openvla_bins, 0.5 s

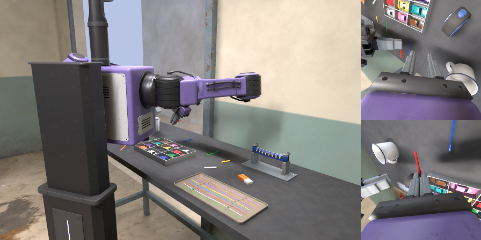R -36 7 1314, -40 71 58, 60 68 -42, 6. L -130 -44 1380, 41 90 -17, -60 40 69, 30. Base. Camera 434, 0 -97 -24

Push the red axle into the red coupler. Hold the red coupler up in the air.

173 174 104 80 140 79 0 34 147 120 171 117 173 81 128 128 128
